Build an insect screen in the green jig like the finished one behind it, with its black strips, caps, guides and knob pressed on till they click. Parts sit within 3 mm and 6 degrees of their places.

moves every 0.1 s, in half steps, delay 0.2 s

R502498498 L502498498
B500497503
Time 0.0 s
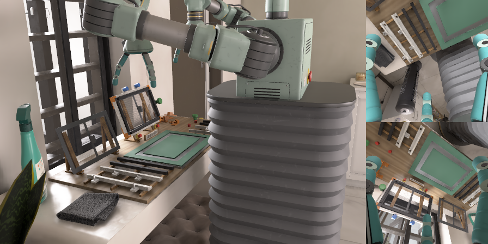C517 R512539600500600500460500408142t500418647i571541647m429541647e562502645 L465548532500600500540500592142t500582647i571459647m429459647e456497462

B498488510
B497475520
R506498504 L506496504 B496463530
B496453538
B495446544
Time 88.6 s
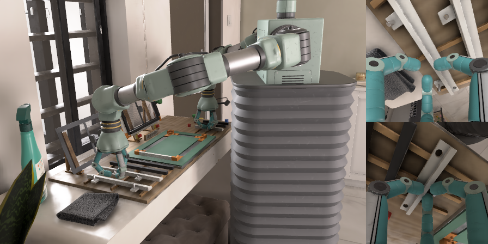C517 R525621626500600500458500409010t500485633i510507633m490507633e546548692 L446615492500600500542500591023t500520633i517490632m483490632e505534459

Ri496497500m505497500
Ri499499499m501499499
Rt500504498i495497496m505497496
Rt500508496i491495492m508495492
Rt500509495i489493491m511493491
R502492500i490493491m510493491
R502482500m510492491
R498468496500492502500
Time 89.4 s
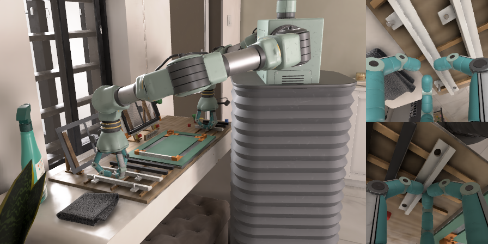C517 R525621626500600500458500409005t500485632i507505632m494505633e546548692 L446615492500600500542500591023t500520633i517490632m483490632e505534459

R492458490500474502500e478470496
R486458482500452500500e466466491
R480464478500430500500e458464483
R478474476500416498500e456470479
R478482476500410500500e458472479
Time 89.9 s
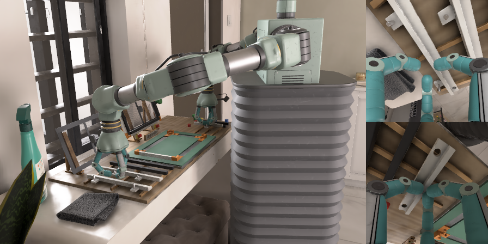C517 R524616625499600500468500405004t500485632i506505632m495505632e544544691 L446615492500600500542500591023t500520633i517490632m483490632e505534459

R480486478500408500500e458468477
R480488478500408500500e460470477
R480488478500406500500e462470477
R480490478500406500500e463474475
R480492480500406500500e463468475
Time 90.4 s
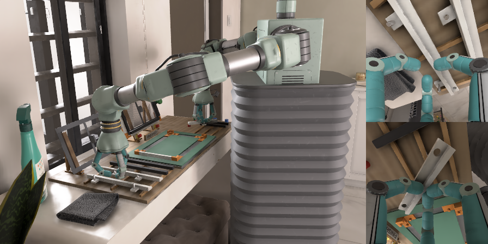C517 R519612620500600500536500407004t500485632i506505632m495505632e534537686 L446615492500600500542500591023t500520633i517490632m483490632e505534459

R480494480500406500500
R482494480500406500500
R480494480500406500500
R480494480500408502500
R480496478500406502500
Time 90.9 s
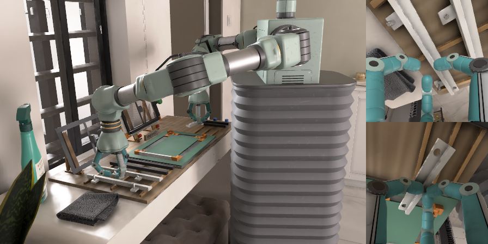C517 R514611616500600500586500449004t500485632i506505632m495505632e527530681 L446615492500600500542500591023t500520633i517490632m483490632e505534459

R482498480500406500500
R480498478500406500500e467468467
R482498480500406500500e469466469
R480498480500408502500
R480500480498406502500
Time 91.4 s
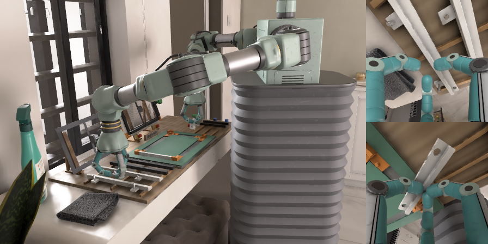C517 R510611612500600500600500507004t500485632i506505632m495505632e522526676 L446615492500600500542500591023t500520633i517490632m483490632e505534459

R480502478498408500500
R478504478500406500500
R478506476500408500500
R480512478500420502500
R484520482500444500500
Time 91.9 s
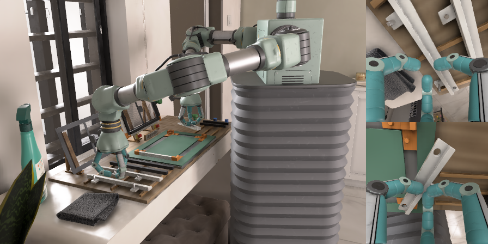C517 R505612607500600500570500572004t500485632i506505632m495505632e515520668 L446615492500600500542500591023t500520633i517490632m483490632e505534459

R492520490500468500500
R496514496
Re496500494
hold
hold
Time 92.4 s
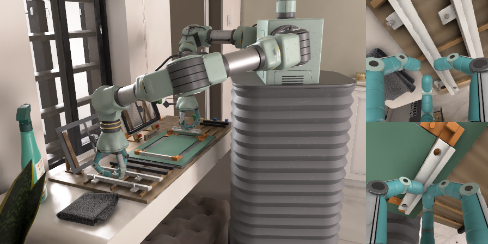C517 R502615604500600500543500590004t500485632i506505632m495505632e513520664 L446615492500600500542500591023t500520633i517490632m483490632e505534459

hold
R502498502512498498500
R502498502522498496500
R502500502522498498500
R504502500514500500500
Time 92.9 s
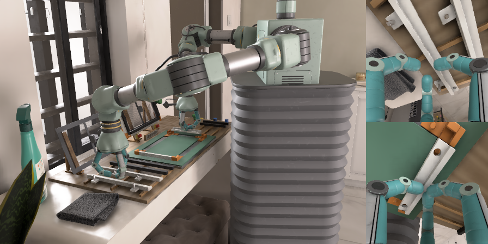C517 R502616605500600502543498590004t500485632i506505632m495505632e511519661 L446615492500600500542500591023t500520633i517490632m483490632e505534459

R506504500
hold
R506504502500500498500
R502506502498500496500
R500508500498500494500
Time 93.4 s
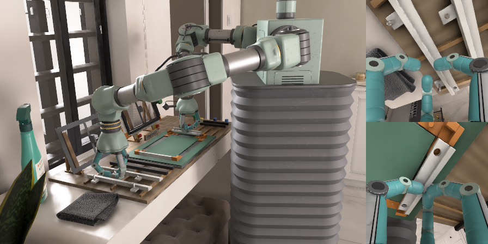C517 R502616605501599511542490590004t500485632i506505632m495505632e509518657 L446615491500600500542500591023t500520633i517490632m483490632e505534459

R500508500
R502508500
R504508502
R502506502
R502504502
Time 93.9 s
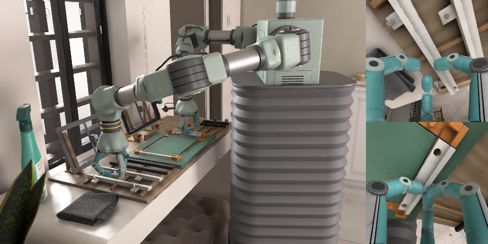C517 R502618605504599510542490590004t500485632i506505632m495505632e509520657 L446615491500600500542500591023t500520633i517490632m483490632e505534459

hold
hold
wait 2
Ri491493492m509493492 L502508504
Rt500505496i496496494m504496494 L502518506
Rt500499499i505501499m495501498 L502526506
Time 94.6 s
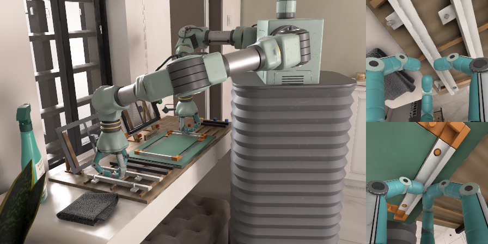C517 R502619605504599510542490590004t500485632i506505632m495505632e509521657 L446615491500600500542500591023t500520633i517490632m483490632e505534459

Rt500495500i511504500m489504500 L502524502
Rt500495501i512505502m488505502 L502518502
R504496502t500496501m491504502 L502512502
R504482504m496502501 L502506502
R504466510500498500500i501500500
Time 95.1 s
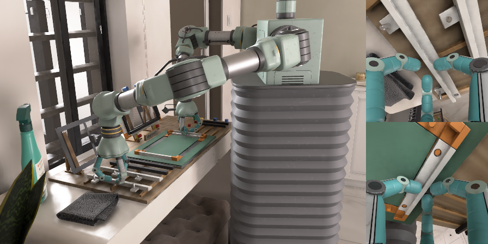C517 R502619605504599510542490590020t500481632i515509632m485509632e509521657 L446620492500600500542500591023t500520633i517490632m483490632e505537460

R509452532498492502500
R517450560498482502500
R524454596496468504500t500501500e568470599
R531462621494456506500e601494630
R535474641492446506500e633514651
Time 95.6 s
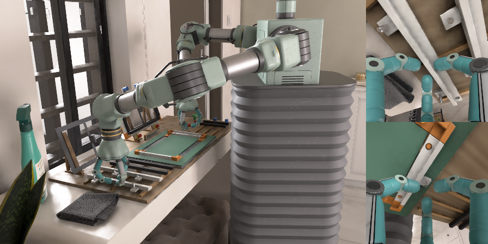C517 R504612611502600509537491592024t500480633i518510633m482510633e514514666 L446621492500600500542500591023t500520633i517490632m483490632e505538460

R537482649492440508500e659530651
R539492653492436508500e681538640
R539498653490436506500e690542618
R537506653490434506500e692540594
R535510651490436504500e675534566
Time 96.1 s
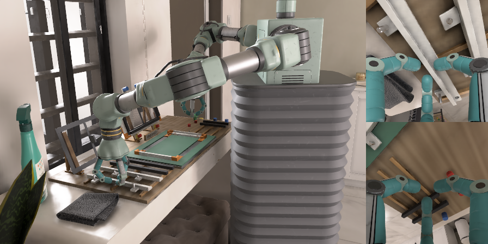C517 R510608639495600503499497600024t500480633i518510633m482510633e547519696 L446621492500600500542500591023t500520633i517490632m483490632e505537460

R537520651490436504500
R535530647490438502500
R533544639492444502500
R529554621494452502500
R522560590496468502500
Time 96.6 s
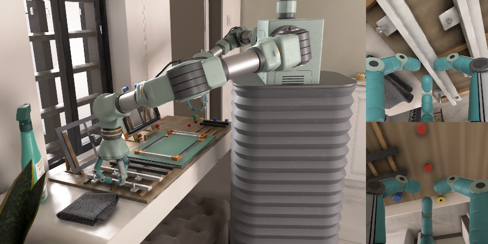C517 R517612670494599492456504590024t500480633i518510633m482510633e579525706 L446621492500600500542500591023t500520633i517490632m483490632e504538460

R515556556498482500500
R509538526500492500500
hold
hold
R502498498
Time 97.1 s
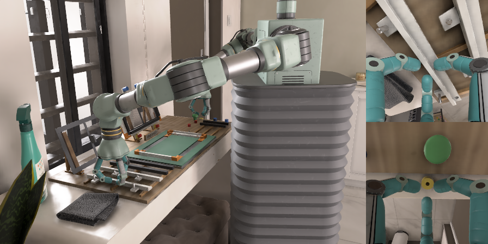C517 R520623685495599488440507580024t500480633i518510633m482510633e582527706 L446621492500600500542500591023t500520633i517490632m483490632e504538461

hold
hold
hold
hold
L504496498
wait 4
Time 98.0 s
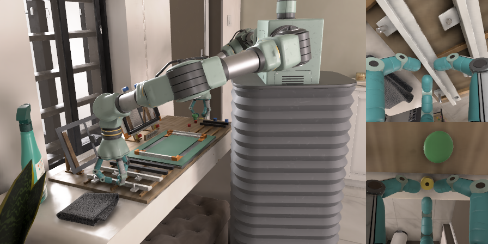C517 R520624685495599488440506580024t500480633i518510633m482510633e582527706 L446621492500600500542500591023t500520633i517490632m483490632e505538460

Lt500494500i496502501m504502501
hold
Lt500495500i496502500m504502500
Lt500496500i495503500m505503500
Lt500496500i495503500m505503500
Lt500501500i495503500m505503500
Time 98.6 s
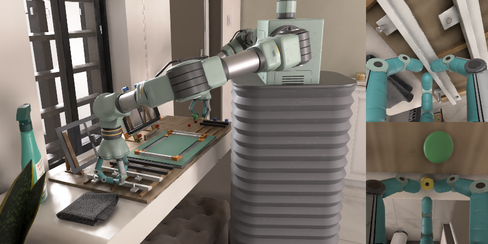C517 R520624685495599488440506580024t500480633i518510633m482510633e582527706 L446621492500600500542500591012t500514633i512493633m488493633e505538460

L502498498i500501499m505504499
Li501500499m505504499
Lm505504499
Lt500495497i494503497m504503496
L502492498t500494497i493504496m504503495
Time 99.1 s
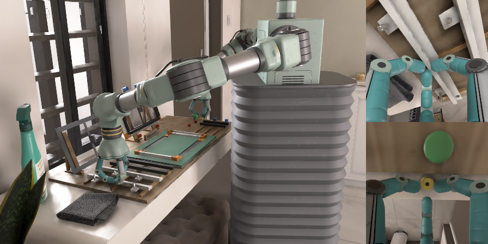C517 R520624685495599488440506580024t500480633i518510633m482510633e582527706 L446621492500600500542500591008t500516633i511494633m494495634e505537460

L502480498t500494497i493504496m504504495
L508464506t500494497i494504496
L518450518500496502500i494505496m505505495
L537446537502486500500t500493495i494505495m506505494
L553446557502470500500i493505495m507506494
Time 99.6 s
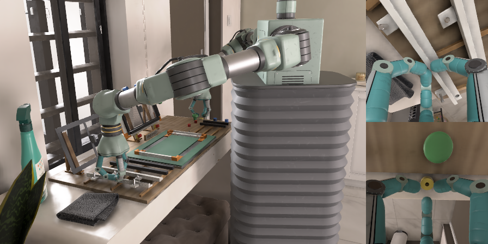C517 R520624685495599488440506580024t500480633i518510633m482510633e582527706 L447617493500600500542500591004t500514633i507495631m494495632e505535459

L570454577502454500500t500492494i493505494
L582462592500442500500t500491494i492505494m508506493
L590470604500432500500
L596476610500426500500t500490493i491506493m509507492
L598482612500422498500e483528534
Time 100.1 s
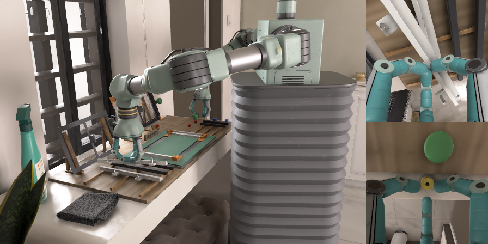C517 R520624685495599488440506580024t500480633i518510633m482510633e582527706 L460608509499600500512500599004t500515634i506496631m495496632e506531457

L600486612502420498500t500489492i490506492m510507491e479534544
L600490612502418498500
L600494614502418500500
L600500614502418500500
L600504614500420500500
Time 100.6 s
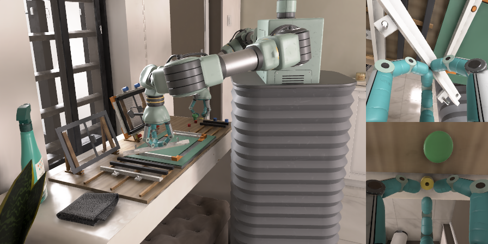C517 R520624685495599488440506580024t500480633i518510633m482510633e581527706 L478605530500600500463500593003t500515634i506497630m494497631e503535463

L598508610500422500500
L596514606500426498500
L586518596502436498500
L574526582502448500500
L557530563502464500500
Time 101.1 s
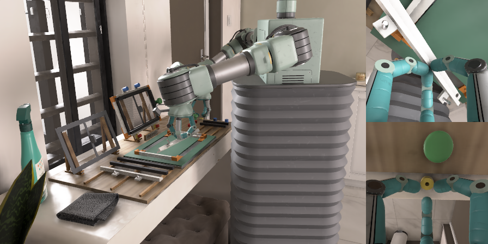C517 R520624686495599488440506580024t500480633i518510633m482510633e581527706 L500608555500600500417500556003t500515634i506497630m494497630e497548485

L537534539
L520528520
L508518506
hold
hold
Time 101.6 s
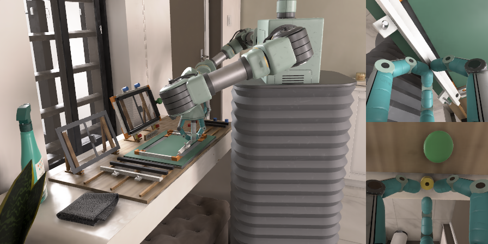C517 R520624685495599488440506580024t500480633i518510633m482510633e581527706 L507614564500600501410500543003t500515634i506497630m494497630e498556494

hold
L504498498506502502500
L506500496510504504500
L506504494510504502500
L502506494508502502500
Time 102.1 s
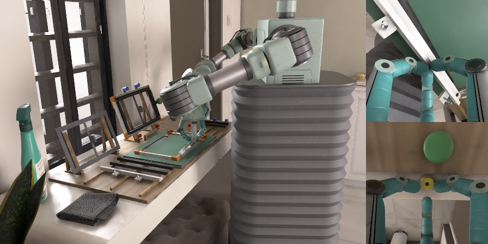C517 R520624686495599488440506580024t500480633i518510633m482510633e581527706 L508615564499600503410498543002t500515635i506497630m494497630e498557493

L500504496504502500500
L500504496
L500504496
L502506498498500500500m510504494
L502510498
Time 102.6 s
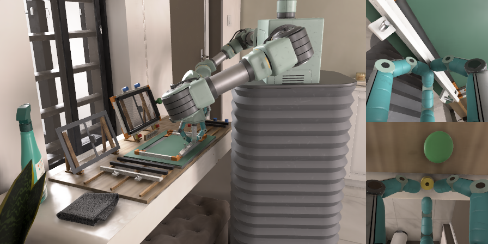C517 R520624685495599488440506580024t500480633i518510633m482510633e581527706 L508616564499600506411496545002t500515635i506498629m494498629e499558490

L504514498496500500500
L504516498498500500500
L504518498i491504495
L504520496
L504522496
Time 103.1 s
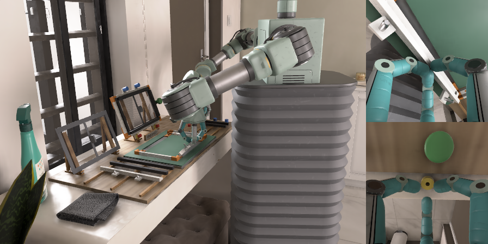C517 R521624685495599488440506580024t500480633i518510633m482510633e581527706 L508616564498600505410496544002t500515634i506498628m494498629e499558491

hold
hold
L500504498494504488500
L496490500490506480500
L496488502492506480500
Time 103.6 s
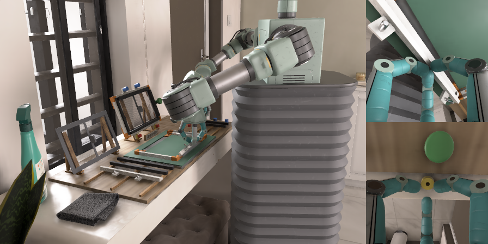C517 R521624685495599488440506580024t500480633i518510633m482510633e581527706 L508616564497600506411495544002t500515634i506498628m494498628e499558491

hold
L502496500
L504500496
hold
L500502494
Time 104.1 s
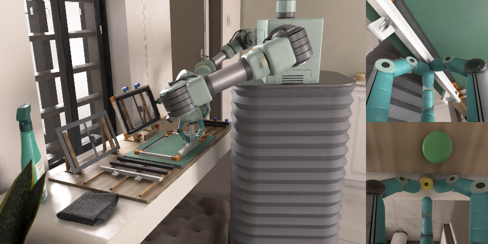C517 R520624685495599488440506580024t500480633i518510633m482510633e581527706 L507615564507600501412505547002t500515635i506499629m494499629e498557493

L500504496
L502508496498500500500
L502510498
L504514498t500489492i491502496m509503496
L504516496498500500500t500492494i494500499m506501499
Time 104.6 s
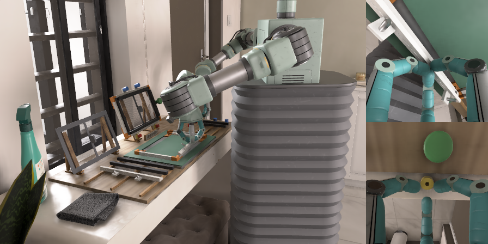C517 R520624686495599488440506580024t500480633i518510633m482510633e581527706 L507616564506600501412505547002t500514635i506499628m494499629e498557493

L506518496t500494496i497499502m504499501
L508520496
hold
L508520494
L510520494
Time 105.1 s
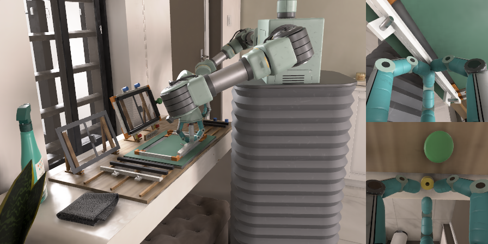C517 R520624685495599488440506580024t500480633i518510633m482510633e581527706 L507616564505600501412504547002t500515634i506500628m494500628e498557494

hold
hold
L510506494498500494500t500493495i496499501m504499501
L510494496500500492500i495499501m505500500
L508492498
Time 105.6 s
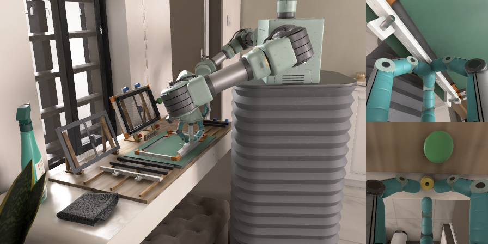C517 R520624685495599488440506580024t500480633i518510633m482510633e581527706 L506616564505600501412504547002t500515634i506500628m494500628e498557493

Lt500494496i497499501m504499501
L504498498
L502502498502500500500t500493494i496500499m505501499
L502504496t500492494
L500504496i495501498m506502498
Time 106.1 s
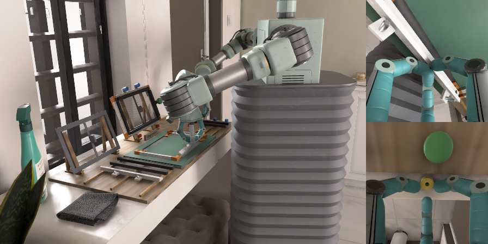C517 R520624685495599488440506580024t500480633i518510633m482510633e581527706 L507615564508600501412507547002t500515635i506498630m494498630e498557493

L500508496500500500500t500491493m507502497
L502510496498500500500i493502497
L502514496t500490492m508503496
L504516496496500500500i492502496
L504520496
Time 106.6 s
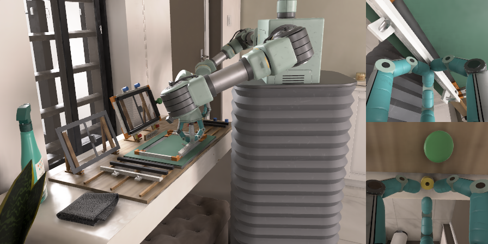C517 R520624686495599488440506580024t500480633i518510633m482510633e581527706 L507615564508600501412506547002t500515635i506499629m494499629e498557493

L506520496t500493495i496500500m505500500
L508522494t500494496i497499502m504499501
L510522494
hold
hold
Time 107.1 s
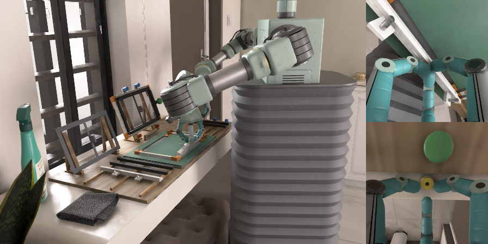C517 R520624685495599488440506580024t500480633i518510633m482510633e581527706 L506616564507600501412506547002t500515634i506500628m494500628e498557494

L510506494502500498500
L510492494504500498500
hold
L506498496
L502502496i497500500
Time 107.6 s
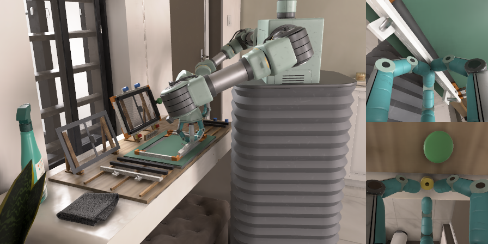C517 R520624685495599488440506580024t500480633i518510633m482510633e581527706 L507615564507600502412505547002t500515635i506499629m494499629e498557493

L500504496t500493494i496500499m505501499
L500508496t500492494i495501499m505501498
L502510498498500500500i495501498m506502497
L502514498t500491493i494502498m507502497
L504516498496500500500
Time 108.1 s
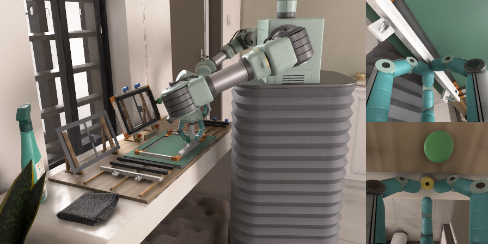C517 R520624686495599488440506580024t500480633i518510633m482510633e581527706 L507615564507600503412505547002t500515635i506499629m494499629e498557492

L504518496t500490492i493502497m508503496
L506520496t500493494i495500499m506501499
L506522496t500494495i497499501m504499501
L508522494
hold
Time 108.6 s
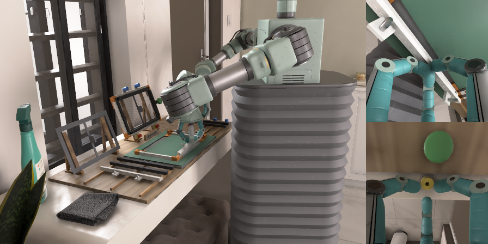C517 R520624685495599488440506580024t500480633i518510633m482510633e581527706 L507616564506600502412505547002t500515634i506500627m494500628e498557493

hold
L508512496498500500500
L508504496498500502500
L506498496498500504500
L504492496498500504500
